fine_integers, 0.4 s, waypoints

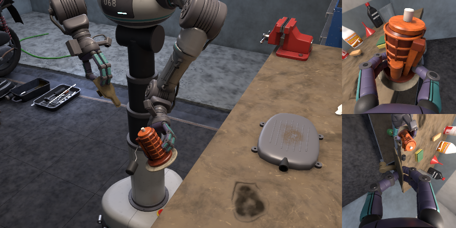R 412 168 232, 23 57 -79, 0 81 58, 1, tips 0 -4 94, 8 8 97, -8 8 97. L 413 301 101, 86 44 -26, 30 -84 -45, 27, tips 0 20 95, 8 -19 96, -8 -19 96. Camera 890 586 555, -74 -39 -55, -47 88 0
41235,16811,23212,990,27822,8949,95,0,-440,9401,760,808,9692,-760,762,9689,41318,30102,10050,-21247,74,-14492,2729,0,1988,9532,760,-1854,9642,-760,-1888,9647

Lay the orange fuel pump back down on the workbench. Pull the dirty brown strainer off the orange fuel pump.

38237,17781,16990,2339,29285,10196,0,0,2361,6900,760,-2292,7192,-760,-2337,7190,45130,40649,8274,-23324,-2332,-16525,1268,0,-1613,7132,760,1341,7918,-760,1288,7929
